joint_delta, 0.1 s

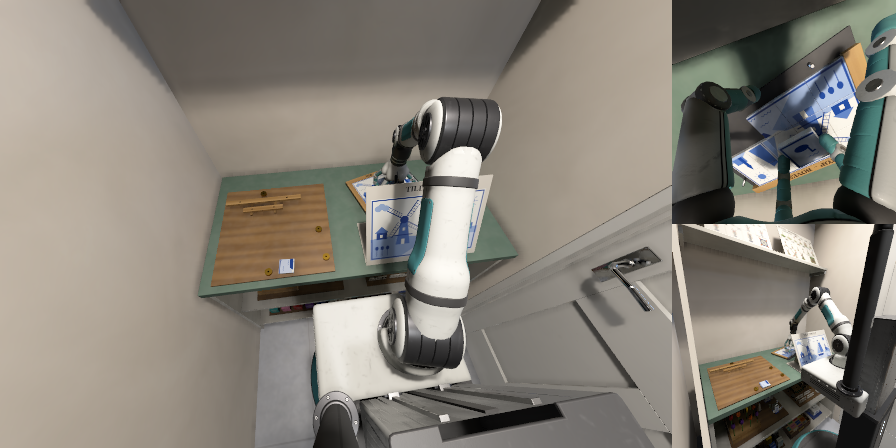R joints 14 39 91 0 49 -33, 631 -139 71, 0 0 -100, 94 33 0, 96, tips 0 -55 147, 113 -37 129, 33 45 147, -33 45 147, -113 -37 129. Torso joints 644. Base. Head -8 56. Camera 13 176 778, 55 -8 -83, -13 -99 0

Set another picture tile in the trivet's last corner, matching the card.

R557521463499515451485t500500500i500500500m492499499r508498499l500500500 B500500500 E500500
